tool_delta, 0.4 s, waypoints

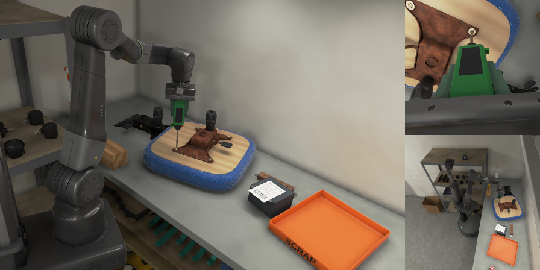R -43 538 1168, -1 99 16, -100 0 -9, 42. Base. Camera 1711, 4 47 88, 100 -9 0

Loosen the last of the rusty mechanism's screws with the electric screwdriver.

R500501502500500500490 B500500500
